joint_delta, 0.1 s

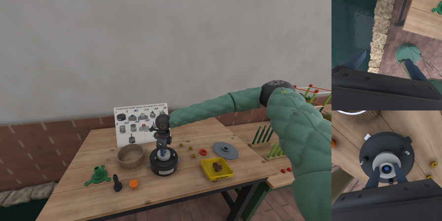R joints 104 40 -116 117 -88 70 15, 663 -119 106, 0 0 -100, 86 -51 0, 39. L joints 114 106 -88 134 103 -113 30, 386 578 342, 0 0 -100, 0 -100 0, 110. Torso joints 630. Base. Camera 148 -16 640, 88 -19 -44, -21 -98 0

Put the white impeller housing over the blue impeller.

R499501498501499494500517 L500500499500499501500500 T501 B500500500
